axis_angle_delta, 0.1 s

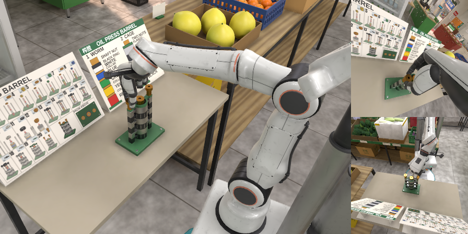R 550 -117 233, 0 1 -100, 72 -69 0, 10, tips 19 44 176, 24 88 178, 9 63 91, -14 59 81, -31 58 73. Base. Camera 73 635 959, 27 -69 -67, -91 -41 6

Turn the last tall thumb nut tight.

position: 0.0 -0.1 0.0; rotation: -0.03 0.03 -1.00 17.8; gripper: 0.0; thumb: 0.7 2.5 -0.8; index: 0.3 -2.7 -1.0; middle: 0.0 0.1 -0.1; ring: 0.0 0.2 -0.1; little: 0.1 0.0 0.0
base: 0.0 0.0 0.0
